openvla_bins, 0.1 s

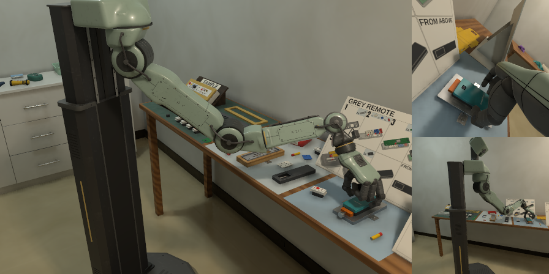R 502 203 1228, 2 92 40, 52 33 -79, 38, tips 19 17 139, 20 96 140, 8 52 90, -14 48 80. Base. Camera 737, -3 -92 -40

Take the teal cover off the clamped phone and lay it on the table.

128 131 130 128 128 128 84 128 128 128 128 128 128 128 128 128 128 128 128 128 128 128
